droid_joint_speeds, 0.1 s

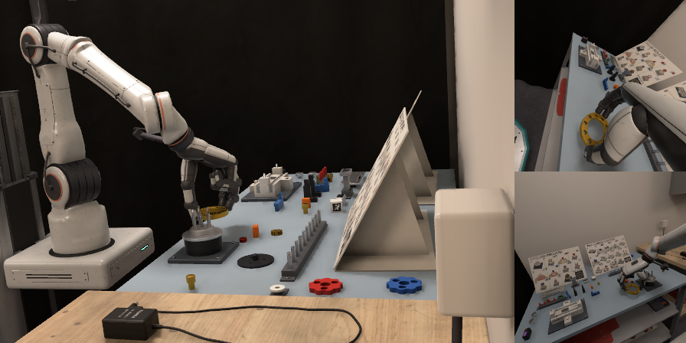R joints 22 -10 131 25 71 -124, 438 0 66, 2 3 -100, 52 85 3, 76, tips 22 13 176, 34 109 178, 9 110 177, -14 57 85, -30 57 77. Torso joints 407. Base. Camera 940 -1378 424, -26 95 -19, 96 25 -9

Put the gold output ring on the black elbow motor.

[0.37, 0.02, -0.45, -0.37, 0.52, 0.11, 0.55, 0.000, 0.000, 0.000, 0.000, 0.000, 0.000, 0.000, 0.000, 0.000, -0.001, 0.002, -0.010, -0.002, 0.013, -0.007, 0.000, 0.000, 0.000, 0.00]
